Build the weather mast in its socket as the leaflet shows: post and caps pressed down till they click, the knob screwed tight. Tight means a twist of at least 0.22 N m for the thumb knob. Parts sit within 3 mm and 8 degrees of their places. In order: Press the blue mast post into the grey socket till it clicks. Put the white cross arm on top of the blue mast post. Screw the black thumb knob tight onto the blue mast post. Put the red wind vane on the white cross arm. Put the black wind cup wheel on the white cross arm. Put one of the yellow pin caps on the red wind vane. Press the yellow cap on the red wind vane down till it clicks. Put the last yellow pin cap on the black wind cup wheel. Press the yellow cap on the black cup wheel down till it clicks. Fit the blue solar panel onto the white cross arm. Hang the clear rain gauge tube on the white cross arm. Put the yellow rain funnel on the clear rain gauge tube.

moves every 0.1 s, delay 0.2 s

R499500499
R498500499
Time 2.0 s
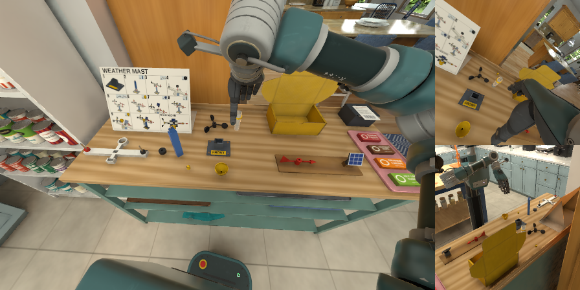C550 R512558339500600500523500597096t515488623i521606624m504606625r487607622l472604602e585529294 E514550

R496502498498500502500
R492506496496499504500e501502500
R487510493493499507500e501502500
R483513490490499510500e501502500
R479515488487499514500e501504500
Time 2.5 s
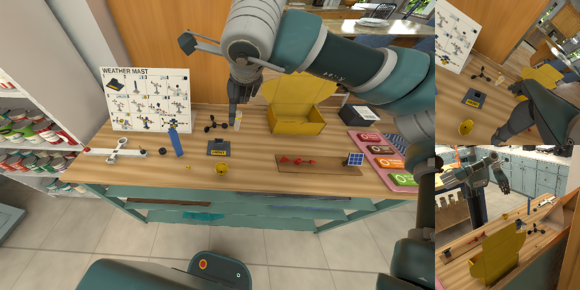C550 R510560338496600496522505597096t515488623i521606624m504606625r487607622l472604602e585529294 E514550

R475515485484500517500e502505500
R471513482481502519500e501506501
R467510480478504522500e501506501
R464505479476506525500e502508501
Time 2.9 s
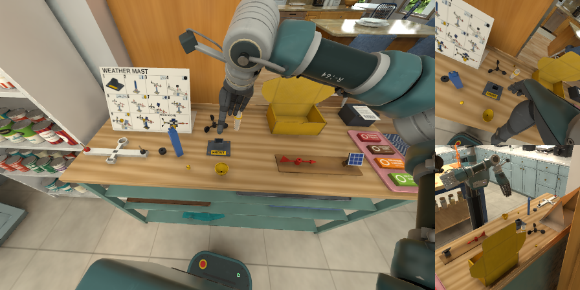C550 R500566332475594475518530594096t515488623i521606624m504606625r487607622l472604602e586531294 E514550

R463498480473509527500e502508501
R463490484471512528500e503507500
R464483490469515529500e503508500
R467477498468518529500e502510501
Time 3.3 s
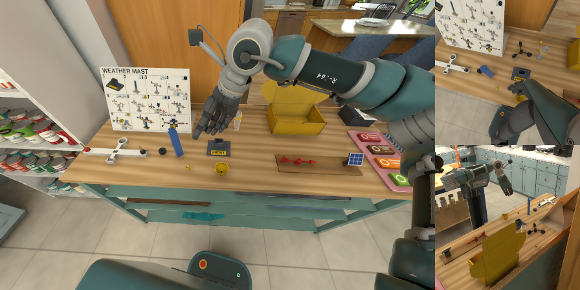C550 R484566322441563449509567574096t515488623i521606624m504606625r487607622l472604602e586533295 E514550

R472472508466520528500e502510501
R477469518465522527500e503509500
R483470528465524526500e503510500
R490473537465525524500e503510500
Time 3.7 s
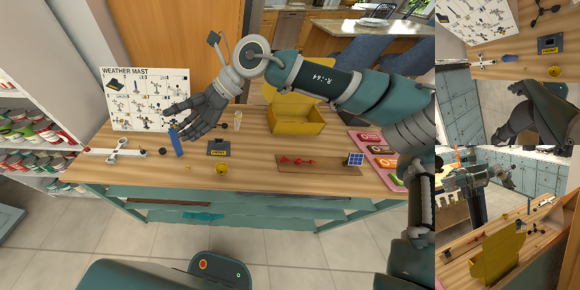C550 R470554323412506452489594533096t515488623i521606624m504606625r487607622l472604602e587537295 E514550

R498478544465526522500e501509501
R504485549466525520500e502509500
R510492550467524518500e502509500
R514498549469523516500e502508500
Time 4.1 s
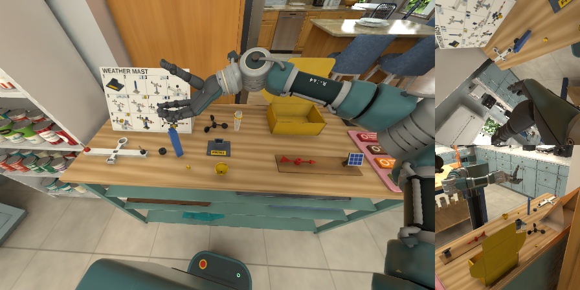C550 R466541341408460496461592492096t515488623i521606624m504606625r487607622l472604602e588540295 E514550

R516504545472521514500e503507499
R517509539476519511500e501506500
R516510533479516509500e502505499
R514510526482513508500e502504499
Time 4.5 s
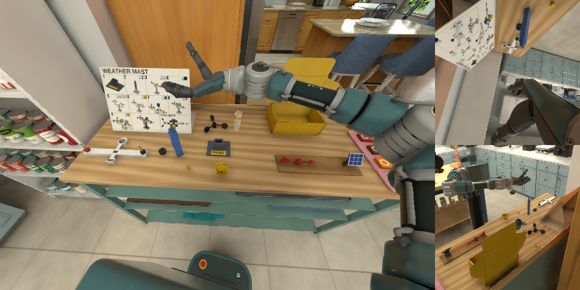C550 R473541364425451545436571472096t515488623i521606624m504606625r487607622l472604602e588543295 E514550

R511509519486510506500e500502500
R508508513491507504500
R504504507495504502500
hold
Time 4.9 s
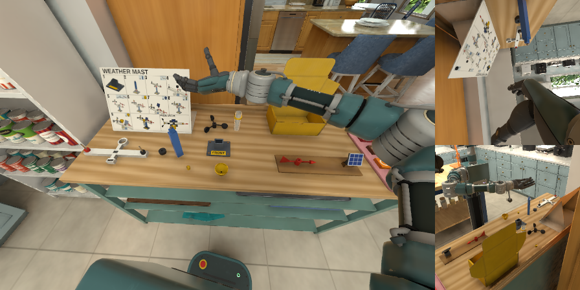C550 R480545376440458568424557468096t515488623i521606624m504606625r487607622l472604602e588544295 E514550

hold
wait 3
R497499498
hold
R497499498
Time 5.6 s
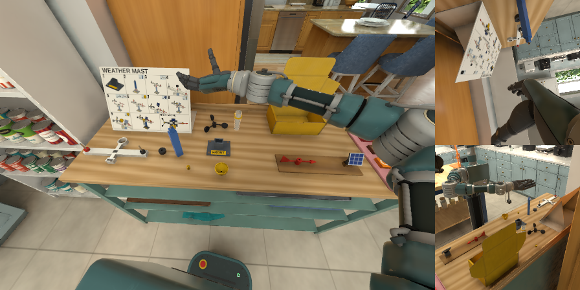C550 R481546377442459571423555468096t515488623i521606624m504606625r487607622l472604602e588544295 E514550

hold
hold
hold
R498500500499501501500
R497499504495503503500
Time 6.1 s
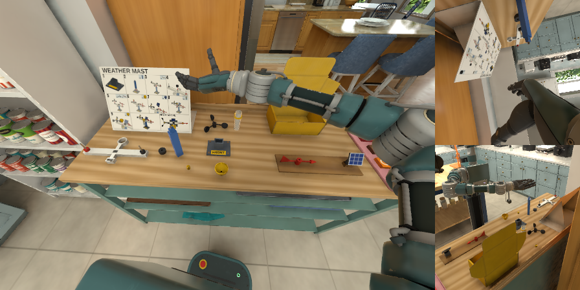C550 R480545377442459571423555468096t515488623i521606624m504606625r487607622l472604602e588544295 E514550

R494498508489506506500
R492497512483509509500
R490498515477512512500
R488501516472514515500
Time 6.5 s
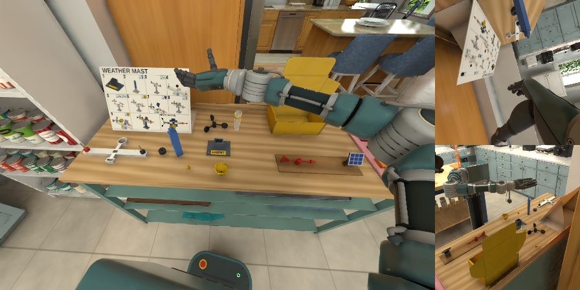C550 R479545381452466581416543467096t515488623i521606624m504606625r487607622l472604602e586544297 E514550

R487505514467516518500
R485510511462517520500e478500512
R483515506459519522500e477497511
R481520498457521522500e473497512
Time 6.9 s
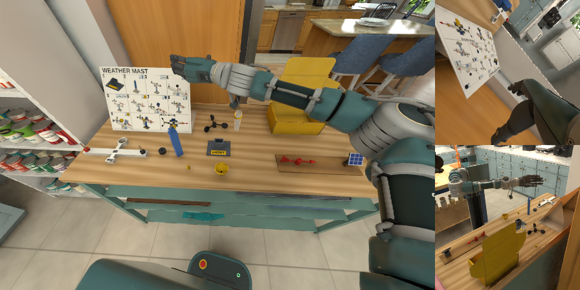C550 R475549388476503597403505476096t515488623i521606624m504606625r487607622l472604602e578544301 E514550

R479524490456521521500e473500511
R478526481456522520500e473501510
R478527474457523518500e472499509
R478525467459523515500
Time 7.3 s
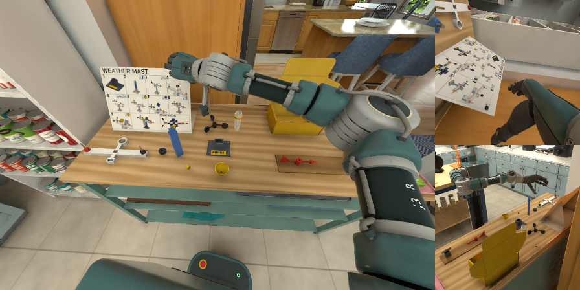C550 R467561385495560580406471516096t515488623i521606624m504606625r487607622l472604602e567544306 E514550

R480522462462522512500
R482519461465520509500
R485515462470518505500
R488511466475515503500
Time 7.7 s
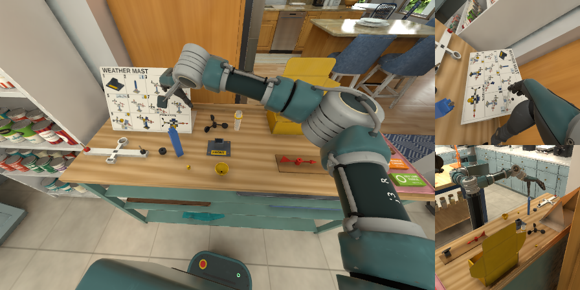C550 R459572368499594534423477560096t515488623i521606624m504606625r487607622l472604602e556544309 E514550

R490507471480512501500
R494505478486509500500
R496502486492505500500
R498500494497502500500
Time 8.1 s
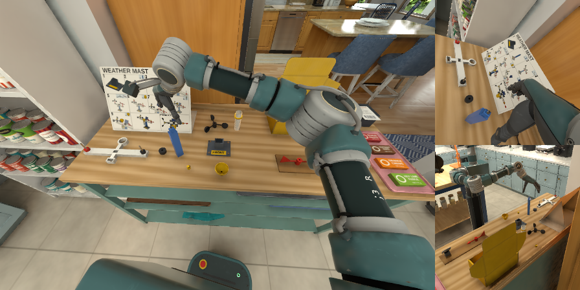C550 R455576355500600504437497577096t515488623i521606624m504606625r487607622l472604602e550544310 E514550

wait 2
R500500499
Rt500501501i500499501m500498500r500498500l500499501
R501506499t500507501i500493501m500493500r500493500l500495503e504495499
R501513499t500511501i500488501m500488500r500488500l500492504e504492499
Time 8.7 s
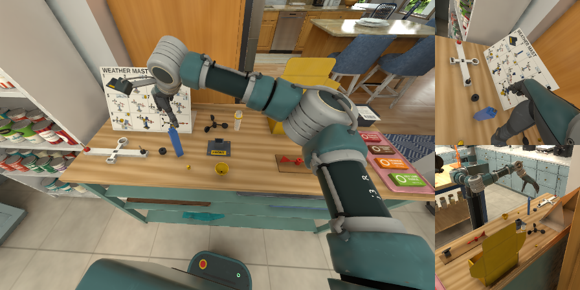C550 R455576353500600501438499579096t515488623i521606624m504606625r487607622l472604602e549544310 E514550

R501516500t500515501i500486501m500488500r500488500l501492504e504494499
R500515499t500513500i500488500m500488500r500488500l501492504e502493499
R500509499t500512500i500489500m500488500r500488500l500492503e502494499
R500503499t500513500i500490500m500488500r500488500l500491502e502496499
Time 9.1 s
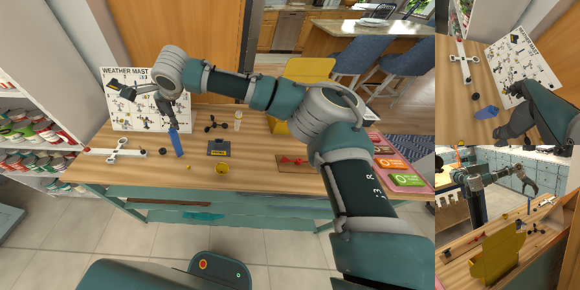C550 R455582353501600501438500578075t515502624i521591626m504593625r488593622l472596607e550541309 E514550

Rt500513500i500489500m500488500r500488500l500489501e500500500
Rt500503500i500499500m500499500r500495500
Rt501518497i500491499m500496499r500495500l500492500
Rt500501500i500496500m500496500r500497500l500498500
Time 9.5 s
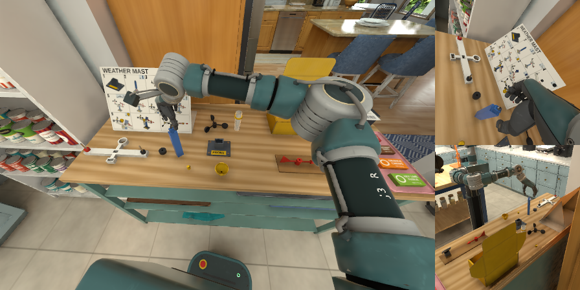C550 R455583353500600501438499578046t515517624i521578626m504578625r488578622l473583609e551540309 E514550

Rt500501500m500495500l500497500
Rt500502500i500497500m500499500l500498500
Rt500498500i500500499m500499500
Ri500501500m500499500
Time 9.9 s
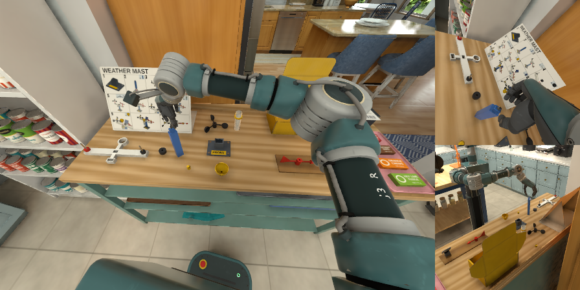C550 R455583353500600501438499578035t515523624i521572625m504575625r488575622l472577609e551540309 E514550

hold
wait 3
R501500499
hold
hold
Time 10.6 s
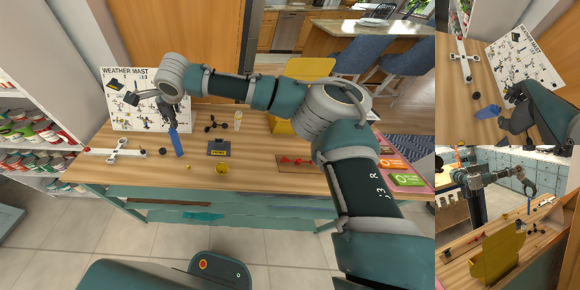C550 R455583353501600501438499578039t515520624i521574626m504574625r488575622l472576609e551540309 E514550

hold
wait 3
R497510497500500502500
R494521496500500503500
R494527496
